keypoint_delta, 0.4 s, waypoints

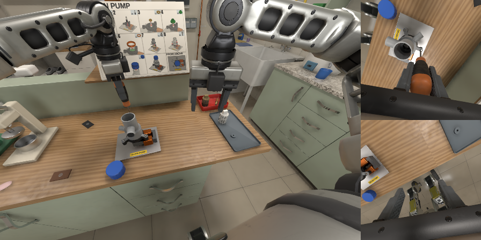R 78 216 279, 0 100 0, 100 0 -7, 68. L -211 233 380, -3 100 -1, -43 0 90, 29. Base. Head -20 44. Camera 468, 0 69 72, 100 0 0

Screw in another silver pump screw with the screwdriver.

R500500500 L499500503506499454504499536 B500500500 E501500
